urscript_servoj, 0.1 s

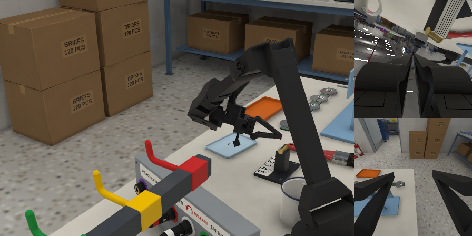R joints -57 -71 146 63 69 110, 267 -478 295, 95 7 -31, 10 -99 8, 66. L joints 18 33 96 50 113 -122, 309 237 117, -86 -45 -22, 50 -80 -33, 2. Camera -187 1095 610, 63 -65 -42, -73 -69 -3
servoj([-1.0000, -1.2389, 2.5507, 1.1067, 1.2042, 1.9165]) # right
rq_move(0) # right
servoj([0.3198, 0.5692, 1.6704, 0.8649, 1.9729, -2.1371]) # left
rq_move(248) # left

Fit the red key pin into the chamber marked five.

servoj([0.3034, 0.6017, 1.6969, 0.9249, 2.0087, -2.3544]) # left
rq_move(255) # left
